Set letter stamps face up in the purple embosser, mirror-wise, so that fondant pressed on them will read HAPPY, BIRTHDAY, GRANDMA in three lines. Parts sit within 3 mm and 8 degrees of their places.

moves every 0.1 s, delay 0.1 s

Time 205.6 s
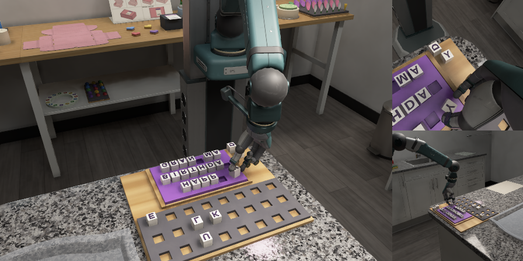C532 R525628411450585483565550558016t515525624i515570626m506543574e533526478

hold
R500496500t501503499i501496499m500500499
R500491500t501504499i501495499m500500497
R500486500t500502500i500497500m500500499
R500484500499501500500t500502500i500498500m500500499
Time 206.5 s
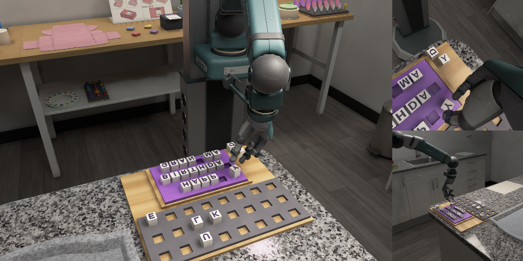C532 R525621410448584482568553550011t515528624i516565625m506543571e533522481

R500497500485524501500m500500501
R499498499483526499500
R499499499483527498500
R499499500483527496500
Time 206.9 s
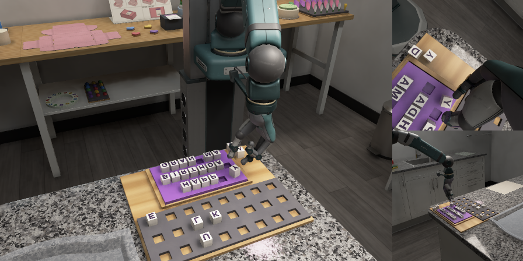C532 R525620410441579483578561515015t515526625i516568625m506543574e532515487

R499500500483527495500
R499500499483526493500
R499501499483526492500
R499502500483526491500
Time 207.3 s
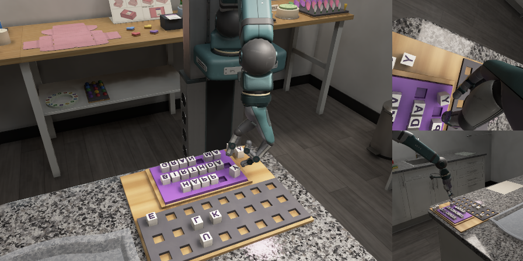C532 R525620410441580487579554470015t515526625i516568625m506543574e531510493

R499503500483524490500
R499502500484521490500
R499502500487517491500
R499503500491513492500
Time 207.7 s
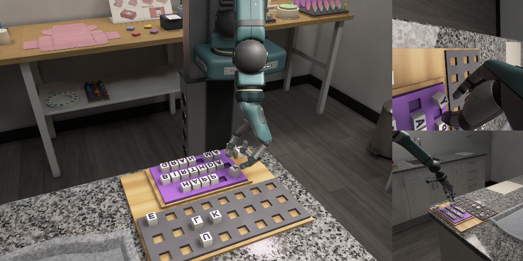C532 R524621410448584487568532434015t515526625i516568625m506543574e530506498

R499509500495508495500
R499515500
R500516500
R500511500t500506500i500496500
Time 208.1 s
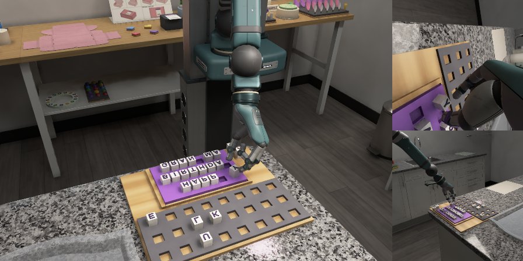C532 R524625410453587486561521424015t515526625i516568625m506543574e530507497

R500506501
Rt500506500i500496500
Rt500505500i500496500
Rt500503500i500496500
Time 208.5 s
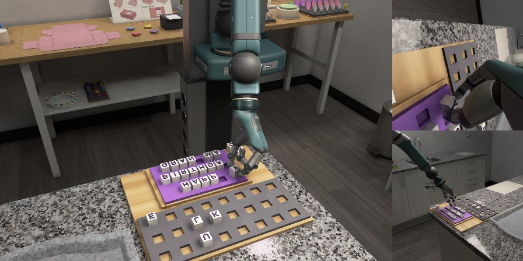C532 R524628410453587486561521424008t515531625i516565625m506543574e530508495

Rt500503499i500497499m500500499
R500498500t500504498m500500497
R500490500t500507498i500495499
R499483499t500506499m500500497
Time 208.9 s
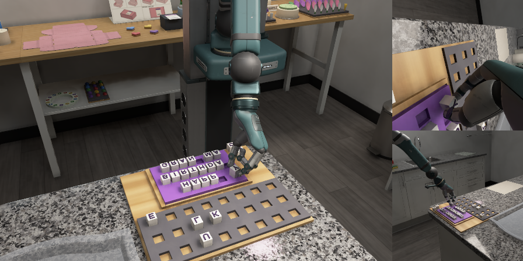C532 R524628410453587486561521424006t515532625i515564625m507543573e530508496

R496484498498504498500i501494499m500500497
R491490497495509495500
R485496495492515492500
R481499494491518490500
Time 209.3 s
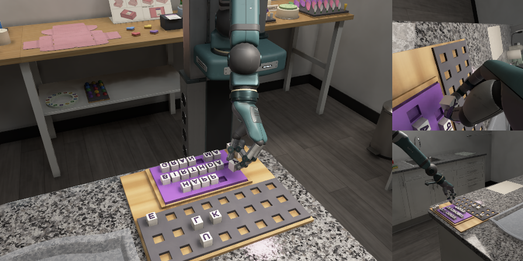C532 R523622409455588486557517420005t515533625i515564626m507544569e529506499

R482502495491516491500
R486504497493512493500
R492503498496507496500
hold
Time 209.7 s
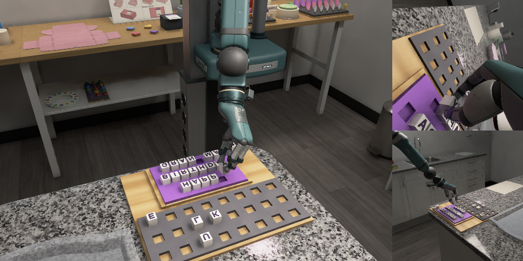C532 R516623407463591484540500408005t515533625i516564626m507543569e526506498

R500500500
hold
R500501501
R500507501499500500500
R500513502498501500500
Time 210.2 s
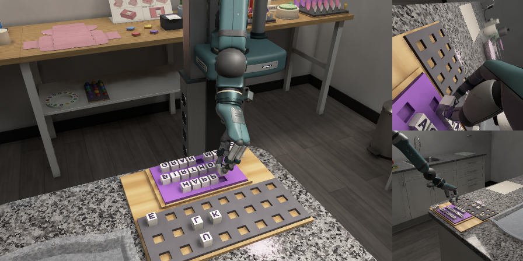C532 R516623407464592484537499407005t515533625i516564626m507543569e526506498

R500513501498501500500
R499510501
R499505501
R499503501501500500500
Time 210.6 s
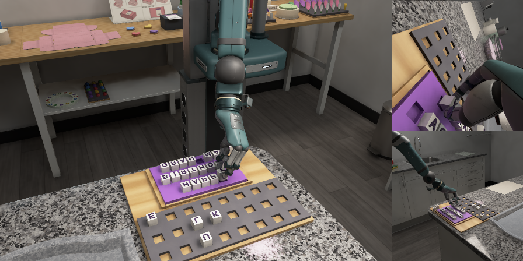C532 R515628408464592482537497407005t515533625i516564626m507543569e526508495

R500502499507499500500
R500503496513499500500
R501504495514499499500
R502504497511499499500
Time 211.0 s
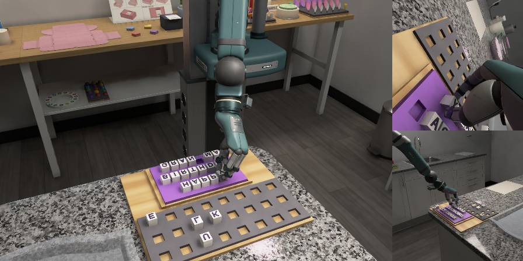C532 R515629407464593490538505407005t515533625i516564626m507543569e526510494

hold
R501500500502500500500
hold
hold
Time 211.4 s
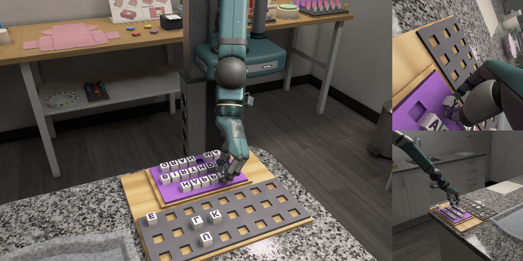C532 R516630407465594499538514409005t515533625i516564626m507543569e526511492

Rt501504499i500496499m500500499
Rt500501500i500499500m500500499
Rt500499500i500501500m500500501
Rt500497500i500503500m500500501
